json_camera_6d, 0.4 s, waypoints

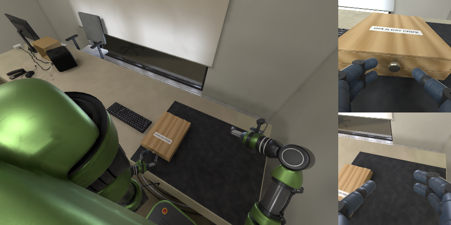R 334 81 648, 13 -19 97, 99 13 -11, 62, tips 0 -40 145, 12 39 147, -12 39 147. L -122 299 1010, 48 -42 77, 86 40 -31, 55, tips 0 37 146, 12 -35 147, -12 -35 147. Base. Head 35 52. Camera 1034, 0 -62 -78
{"right": {"position": [0.334, 0.081, 0.648], "rotation": [0.110, -0.972, -0.206, 0.985, 0.134, -0.105], "gripper": 0.062, "thumb": [0.000, -0.040, 0.145], "index": [0.012, 0.039, 0.147], "middle": [-0.012, 0.039, 0.147]}, "left": {"position": [-0.122, 0.299, 1.010], "rotation": [0.175, -0.814, -0.554, 0.861, 0.400, -0.315], "gripper": 0.055, "thumb": [0.000, 0.037, 0.146], "index": [0.012, -0.035, 0.147], "middle": [-0.012, -0.035, 0.147]}, "base": [0.000, 0.000, 0.000], "head": [0.619, 0.900]}

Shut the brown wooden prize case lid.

{"right": {"position": [0.334, 0.081, 0.648], "rotation": [0.114, -0.972, -0.207, 0.985, 0.138, -0.107], "gripper": 0.062, "thumb": [0.000, -0.040, 0.146], "index": [0.012, 0.039, 0.147], "middle": [-0.012, 0.039, 0.147]}, "left": {"position": [-0.135, 0.308, 0.986], "rotation": [0.179, -0.813, -0.554, 0.859, 0.404, -0.315], "gripper": 0.075, "thumb": [0.000, 0.050, 0.146], "index": [0.012, -0.049, 0.147], "middle": [-0.012, -0.049, 0.147]}, "base": [0.000, 0.000, 0.000], "head": [0.616, 0.901]}
